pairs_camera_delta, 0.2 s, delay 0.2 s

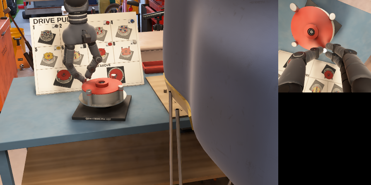R -188 -64 1137, 3 91 42, -90 20 -38, 5, tips 0 -15 176, 15 13 178, -15 13 178. Camera 534, -2 -91 -42

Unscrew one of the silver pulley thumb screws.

position x=-4 y=+0 z=+0 rotation rx=+1.2 ry=+39.9 rz=+18.5 thumb thumb_x=+0 thumb_y=+0 thumb_z=+1 index index_x=+0 index_y=-1 index_z=-1 middle middle_x=+0 middle_y=-1 middle_z=+0
